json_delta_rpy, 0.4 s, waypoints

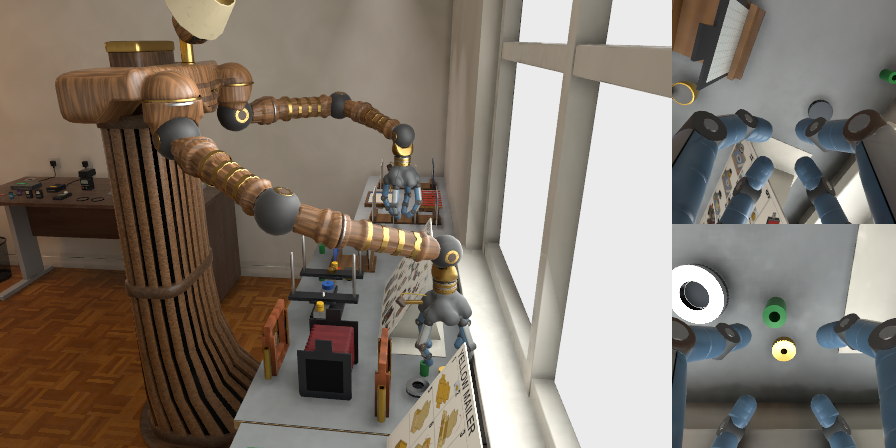R 828 -403 68, 4 0 -100, 70 71 3, 89, tips 0 -55 179, 54 0 178, 0 54 179, -55 0 179. L 697 217 238, 0 -1 -100, 33 95 -1, 38, tips 0 29 179, 29 0 179, 0 -29 179, -29 0 179. Base. Camera 728 -1551 835, -14 93 -34, 99 14 -2

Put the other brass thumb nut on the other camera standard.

{"right": {"position": {"x": 0.5, "y": -0.3, "z": 5.6}, "rotation": {"roll": 0.0, "pitch": 0.0, "yaw": 0.3}, "thumb": {"thumb_x": 0.0, "thumb_y": -0.4, "thumb_z": 0.9}, "index": {"index_x": 0.4, "index_y": 0.0, "index_z": 0.1}, "middle": {"middle_x": 0.5, "middle_y": -0.4, "middle_z": -0.1}, "ring": {"ring_x": 1.2, "ring_y": -0.1, "ring_z": 0.0}}, "left": {"position": {"x": 0.2, "y": 0.0, "z": -0.2}, "grip": 0.20, "thumb": {"thumb_x": 0.0, "thumb_y": 0.4, "thumb_z": 0.3}, "index": {"index_x": 0.4, "index_y": 0.0, "index_z": 0.1}, "middle": {"middle_x": 0.0, "middle_y": -0.4, "middle_z": 0.2}, "ring": {"ring_x": 0.0, "ring_y": 0.1, "ring_z": -0.1}}, "base": {"forward": 0.1, "left": -0.5, "turn_left": 0.0}}
